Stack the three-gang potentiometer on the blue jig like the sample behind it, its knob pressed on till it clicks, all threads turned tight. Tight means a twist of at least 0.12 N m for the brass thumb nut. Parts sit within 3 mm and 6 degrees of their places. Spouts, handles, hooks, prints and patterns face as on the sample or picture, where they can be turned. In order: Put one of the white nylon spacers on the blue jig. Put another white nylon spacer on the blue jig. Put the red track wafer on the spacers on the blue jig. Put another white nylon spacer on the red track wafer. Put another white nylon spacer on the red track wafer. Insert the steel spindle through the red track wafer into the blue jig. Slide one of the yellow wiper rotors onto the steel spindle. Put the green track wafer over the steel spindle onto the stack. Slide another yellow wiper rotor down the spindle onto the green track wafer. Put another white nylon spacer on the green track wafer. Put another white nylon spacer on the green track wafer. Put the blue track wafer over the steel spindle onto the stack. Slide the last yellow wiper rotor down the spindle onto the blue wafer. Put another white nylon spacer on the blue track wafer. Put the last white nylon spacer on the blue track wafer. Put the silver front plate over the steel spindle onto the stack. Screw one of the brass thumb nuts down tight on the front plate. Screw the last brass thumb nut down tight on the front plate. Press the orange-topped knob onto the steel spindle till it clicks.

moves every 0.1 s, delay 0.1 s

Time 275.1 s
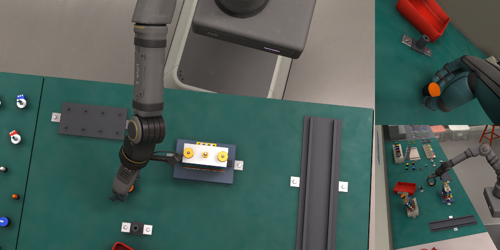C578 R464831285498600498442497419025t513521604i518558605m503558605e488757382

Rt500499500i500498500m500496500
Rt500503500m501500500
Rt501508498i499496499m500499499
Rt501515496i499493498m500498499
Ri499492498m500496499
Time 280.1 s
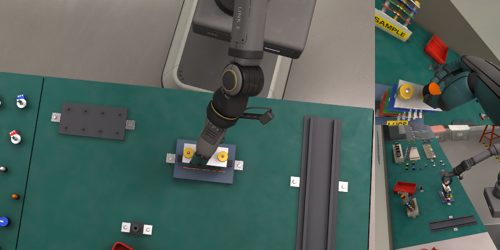C578 R508802300494599491442489419021t513523604i518556605m504557605e531732401

Rt500499500i500501500m500501500
R499499500501500500500t500499500i500501500m500502500
R498497500504501498500t500499500i500502500m500502500
R498494499506501496500t500498500i500502500m500503500
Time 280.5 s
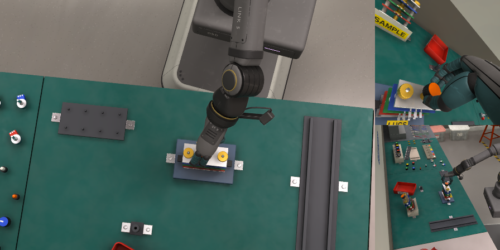C578 R508802300494599492442490419025t513521604i518558605m504559605e532732401

R498491499506500496500t500497500i500504500m500503500
R499489499t500497500i500503500m500502500
R499491500
hold
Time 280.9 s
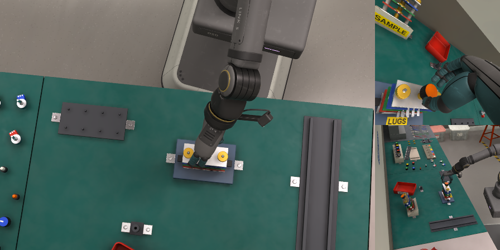C578 R508799300497600497441496419030t512518604i518561605m504562605e535733399

Ri499500500
hold
hold
R499499499t500506500i500494500m500495500
Rt500512500i500489500m500489500
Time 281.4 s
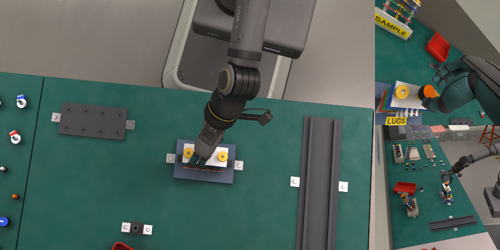C578 R508798300498600497441496419029t512519604i518560605m504561605e534733399

R500499499i500488500m500488500
Rt501504499i500497499m500499499
R500500500t502516494i500489496m500495498
R499501500t500502500i500497500m500497500
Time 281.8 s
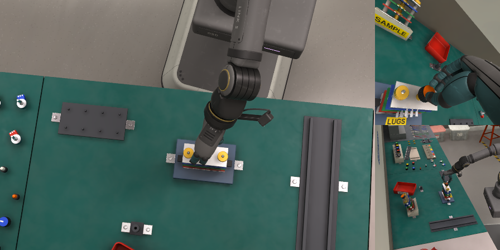C578 R508798300498600497441496419009t513530603i518550604m504553604e534733399

R499502500t501511497i500492498m500495499
R499504500t502518491i499487494m500492497
R499506500t499496502i500502501m500501501
R499508500t500497501i500501500m500501501
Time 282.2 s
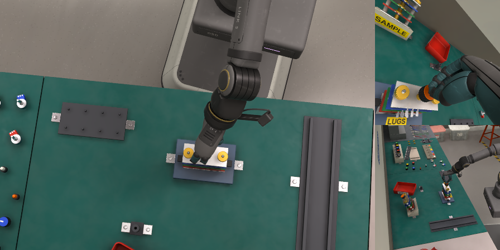C578 R508799300498600497441496419000t512538601i518545604m503546603e535733399

R499509500t500492503i500503501m500503502
R500511500i500503501
R500514500t500497502i500502501
R499515500t501502500i500499500m500500501
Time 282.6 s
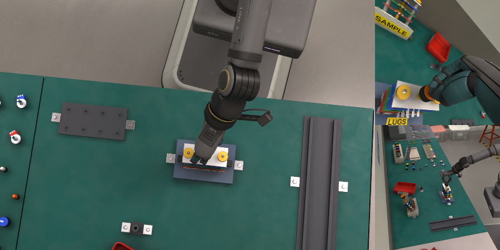C578 R508800300497600496442495419000t512536602i518546604m504547604e536733398

R499516500t502507497i500495498m500498499
Rt502508497
Rt501507497
R500515501t501507497i499495498
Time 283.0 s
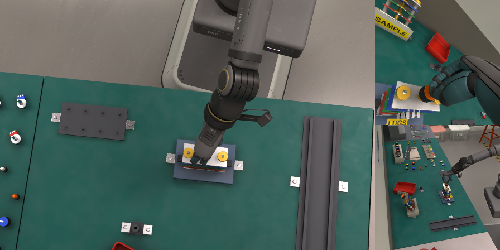C578 R508800300498600495442495419000t513538601i518545603m504546603e537733398

Rt502509497i499494498m500498500
Rt502510496i499493498
Rt502511496m500498500
R499516502t502510496
R499518502t502508497i500494498m500499500
Rt502507498i500496499
Rt502505498m500500501
Rt501504499i500497499m500501501
Rt501503500i500498500
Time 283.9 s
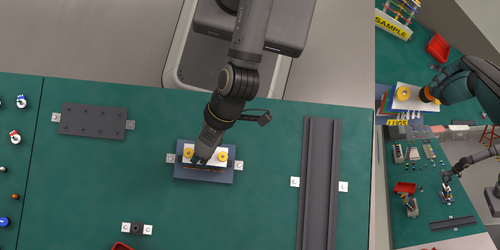C578 R508800300498600495442495419000t513539601i518544603m504545603e537733398

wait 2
R500510501
R500503501t501501500m500501501
R500498501t501500500i500499500
R500496501t501499500
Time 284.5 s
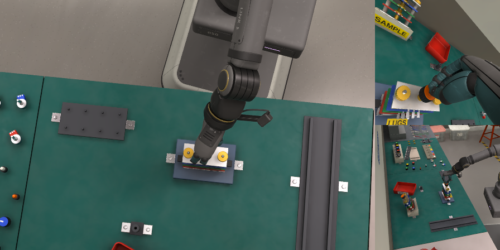C578 R508800300498600496441496419000t512538602i518545604m503545604e536733398

R499496501t501498501i500500501m500501501
Rt501498501i500501501m500502501
Rt500494502i500503501m500502501
hold
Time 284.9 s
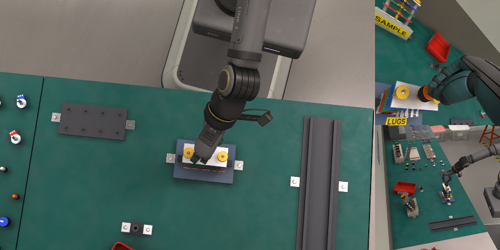C578 R508799300498600497441496419000t513535603i518546605m503547605e534733399

hold
R500500500t500495500i500503500m500503500
R500499500t500491500i500508500m500509500
Rt500486500i500513500m500514500
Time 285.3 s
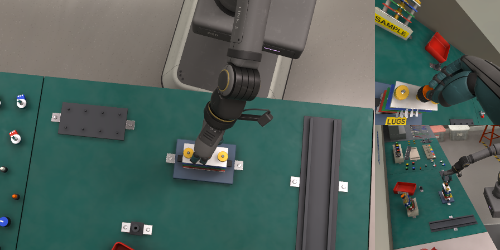C578 R508798300498600497441496419009t512529604i518551605m503551605e534733399

Rt500487500i500512500m500513500
Ri500508500
hold
hold
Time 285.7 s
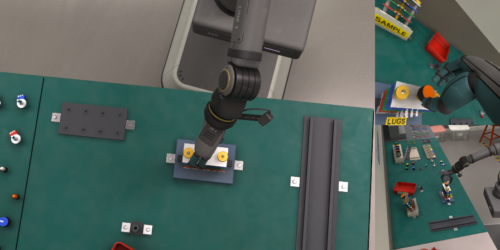C578 R508798300498600497441496419034t512516604i518563605m503563605e534733399

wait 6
R499501500
hold
R499502500
R499503500
R500506500
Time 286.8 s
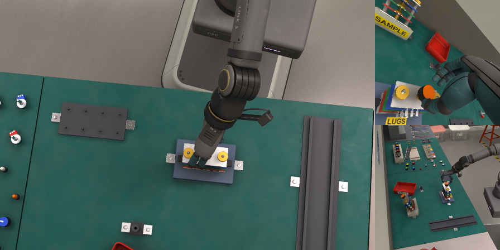C578 R508799300498600497441496419035t512516604i518563605m503563605e534733399

R500509500e511501495
R500512500e512501494
R499512499
R499509499
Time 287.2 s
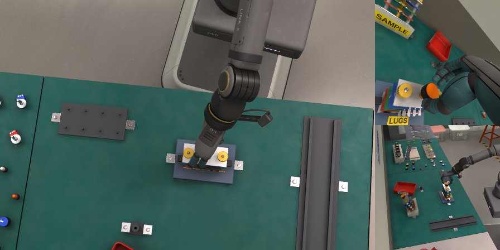C578 R508801300498600497442496419035t512516604i518563605m503563605e536733398

hold
hold
hold
hold
Rt500502500i500497500m500498500
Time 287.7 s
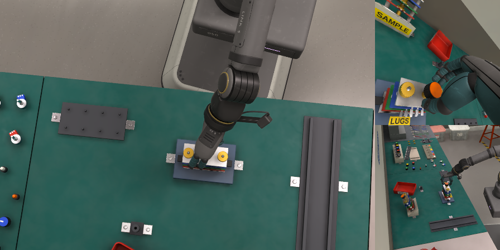C578 R508803300498600497441496419035t512516604i518563605m503563605e538733397

Rt500504500i500495500m500496500
Rm500496500
Rt500504500i500495500m500496500
Rt500503500i500495500m500496500
Rt500503500i500495500m500496500
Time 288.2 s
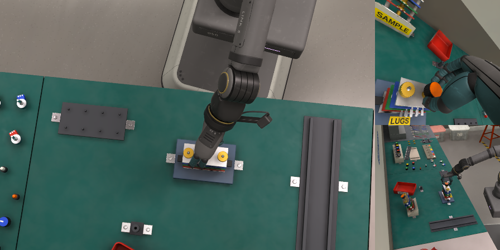C578 R508803300498600497441496419025t512520604i518557605m503559605e538733397

Rt500498500i499500500m500496500
Rm500498500
Rt501505500i500496499m500499500
Rt501510498i500492498m500498499
Rt501508499i500494499m500499499
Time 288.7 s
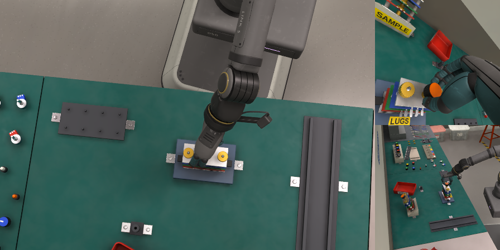C578 R508803300498600497441496419023t513520604i518555605m503556605e538733397

R499499500t501508498i500494498m500498499
R499498500t501508498m500497499
R499496500t501509498i500492498m500496499
R499495500t501510498
hold
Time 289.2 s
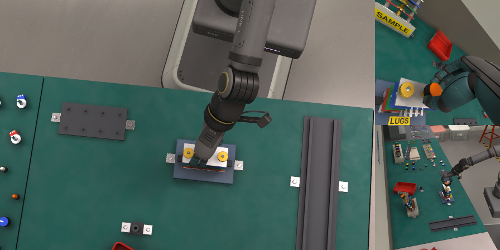C578 R508803300498600497441496419021t513521604i518554605m503556605e538733397

Rt501511498i499492498
Rt501512497i499491497
R500498500t501513497m501496499
Rt501514496i499489497m501495498
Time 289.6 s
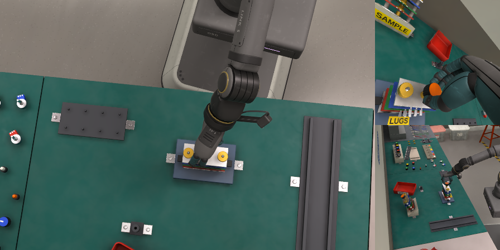C578 R508802300498600497441496419021t513521604i518554605m503556605e538733398

hold
hold
R500500500
R500502500
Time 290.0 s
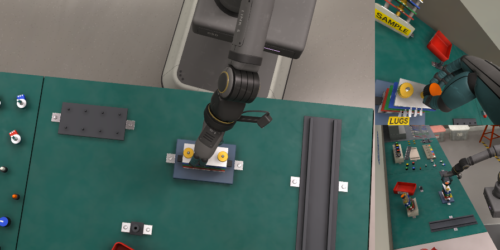C578 R508802300498600497441496419021t513521604i518554606m504556605e538733398

R499504500
R499505500
hold
hold
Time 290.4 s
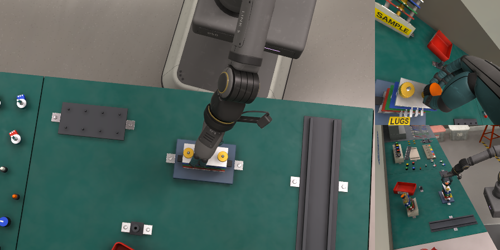C578 R508803300498600497442496419021t512521604i518554606m504555605e538733397

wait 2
Rt501507499i499495499m500498500
R500501500t500501500i500500501m500500501
Rt500499500i500501500m500501500
R500499500t500498500i500501500m500502500
R499489501t500498500i500502499m500502499
R500477502t500497500i500503500m500503500
R501466508501500499500t500492500i500512499m500508500e450497522
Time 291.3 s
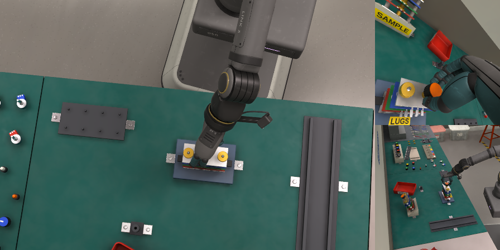C578 R508802300497600497441496419026t512519604i518556606m504558605e537733398

R501459515t500489500i500515499m500512500e434500528
R500456521t501492500i500511499e432504531
R499454525499501500500e444508531
R499457525e459509528
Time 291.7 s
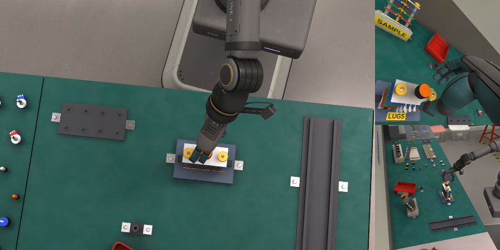C578 R509792303499600498442498419046t512510605i518569605m504568605e522733404

R499469520
R499482512
hold
hold
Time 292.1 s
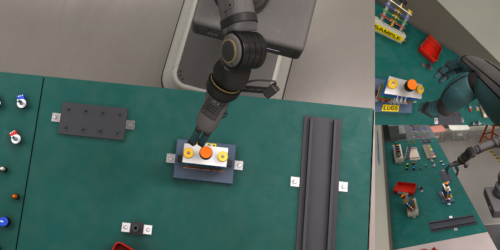C578 R509781310498600497441496419049t513509604i518570605m504570605e512735412

hold
hold
hold
hold
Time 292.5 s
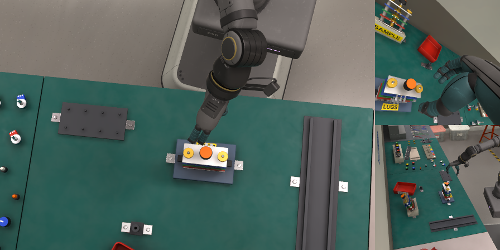C578 R509781310498600497441497419049t513509604i518570605m504570605e512735412

hold
hold
hold
hold
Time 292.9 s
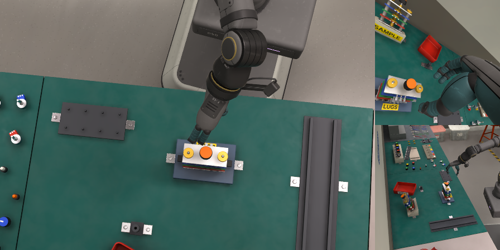C578 R509781310498600497441497419049t513509604i518570605m504570605e512735412

done
